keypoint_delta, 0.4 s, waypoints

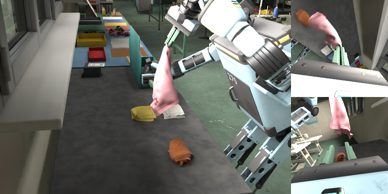R 68 477 1235, 20 -4 -98, -98 0 -20, 34. L 93 248 1092, -41 87 29, -73 -50 46, 3. Base. Camera 710, 1 40 92, 100 -2 0

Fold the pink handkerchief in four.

R482516450523473515526473503 L500500500504502498497497502 B500500500
